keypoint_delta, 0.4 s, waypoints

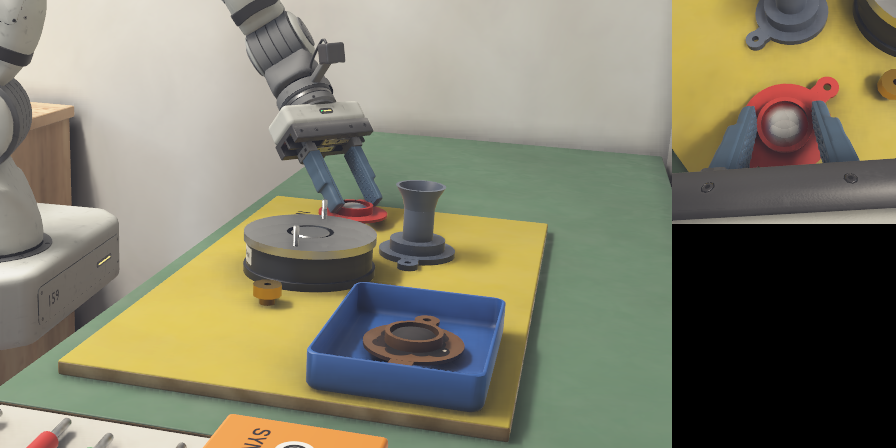R 32 283 1140, 43 70 -57, -80 0 -60, 45. Camera 325, 1 27 96, 100 -4 0

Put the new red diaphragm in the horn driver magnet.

R490447460496500495503500502
